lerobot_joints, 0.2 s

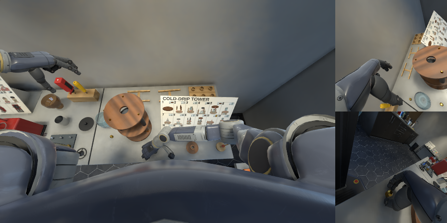R joints 19 26 -112 69 69 -36 -67, 161 100 16, -3 4 -100, -49 87 5, 31, tips 15 22 125, 24 68 126, 6 68 126, -10 40 66, -22 39 60. L joints 88 68 -57 102 95 -92 -31, 402 369 463, 4 -4 -100, -76 65 -5, 90, tips 15 6 124, 24 -100 126, 6 -100 125, -10 -41 66, -21 -39 60. Torso joints 770. Base. Head -3 66. Camera 92 -1 828, 41 -2 -91, -5 -100 0
{"right_j1.pos": 19.1, "right_j2.pos": 25.8, "right_j3.pos": -112.3, "right_j4.pos": 69.4, "right_j5.pos": 69.1, "right_j6.pos": -36.1, "right_j7.pos": -66.9, "right_grip.pos": 32, "right_thumb_x.pos": 14.7, "right_thumb_y.pos": 22.4, "right_thumb_z.pos": 124.8, "right_index_x.pos": 24.2, "right_index_y.pos": 68.0, "right_index_z.pos": 125.8, "right_middle_x.pos": 6.1, "right_middle_y.pos": 68.1, "right_middle_z.pos": 125.7, "right_ring_x.pos": -9.8, "right_ring_y.pos": 40.3, "right_ring_z.pos": 66.3, "right_little_x.pos": -21.6, "right_little_y.pos": 38.9, "right_little_z.pos": 59.9, "left_j1.pos": 87.7, "left_j2.pos": 67.9, "left_j3.pos": -56.8, "left_j4.pos": 101.5, "left_j5.pos": 95.2, "left_j6.pos": -91.8, "left_j7.pos": -31.3, "left_grip.pos": 94, "left_thumb_x.pos": 14.9, "left_thumb_y.pos": 5.8, "left_thumb_z.pos": 124.2, "left_index_x.pos": 24.0, "left_index_y.pos": -99.5, "left_index_z.pos": 125.6, "left_middle_x.pos": 6.1, "left_middle_y.pos": -99.8, "left_middle_z.pos": 125.3, "left_ring_x.pos": -9.7, "left_ring_y.pos": -40.6, "left_ring_z.pos": 65.8, "left_little_x.pos": -21.0, "left_little_y.pos": -38.9, "left_little_z.pos": 59.8, "t1.pos": 769.9, "forward.pos": 0.0, "left.pos": 0.0, "turn_left.pos": 0.0, "pan.pos": -2.9, "tilt.pos": 65.9}

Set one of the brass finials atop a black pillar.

{"right_j1.pos": 19.0, "right_j2.pos": 25.7, "right_j3.pos": -112.2, "right_j4.pos": 69.2, "right_j5.pos": 69.3, "right_j6.pos": -36.0, "right_j7.pos": -67.2, "right_grip.pos": 22, "right_thumb_x.pos": 14.7, "right_thumb_y.pos": 29.4, "right_thumb_z.pos": 124.8, "right_index_x.pos": 24.2, "right_index_y.pos": 62.0, "right_index_z.pos": 125.8, "right_middle_x.pos": 6.1, "right_middle_y.pos": 62.0, "right_middle_z.pos": 125.7, "right_ring_x.pos": -9.8, "right_ring_y.pos": 40.3, "right_ring_z.pos": 66.4, "right_little_x.pos": -21.4, "right_little_y.pos": 38.9, "right_little_z.pos": 59.9, "left_j1.pos": 87.7, "left_j2.pos": 67.9, "left_j3.pos": -56.8, "left_j4.pos": 101.5, "left_j5.pos": 95.2, "left_j6.pos": -91.8, "left_j7.pos": -31.3, "left_grip.pos": 94, "left_thumb_x.pos": 14.8, "left_thumb_y.pos": 5.7, "left_thumb_z.pos": 124.2, "left_index_x.pos": 24.1, "left_index_y.pos": -99.6, "left_index_z.pos": 125.6, "left_middle_x.pos": 6.0, "left_middle_y.pos": -99.6, "left_middle_z.pos": 125.4, "left_ring_x.pos": -9.8, "left_ring_y.pos": -40.6, "left_ring_z.pos": 65.8, "left_little_x.pos": -20.7, "left_little_y.pos": -38.9, "left_little_z.pos": 60.0, "t1.pos": 769.8, "forward.pos": -0.1, "left.pos": -0.1, "turn_left.pos": 0.0, "pan.pos": -2.9, "tilt.pos": 65.9}
